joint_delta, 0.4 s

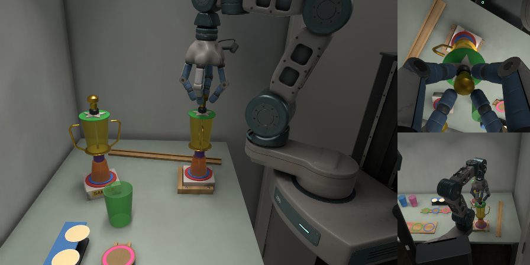R joints 49 -4 -27 121 1 85 -103, 311 -269 300, 0 0 -100, 54 84 0, 37, tips 0 -27 158, 28 0 157, 0 28 157, -27 0 158. Torso joints 588. Base. Camera 578 499 553, -29 -86 -41, -95 30 5

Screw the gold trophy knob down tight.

R499500500500501500501475t500509500i493500500m500493500r509500500
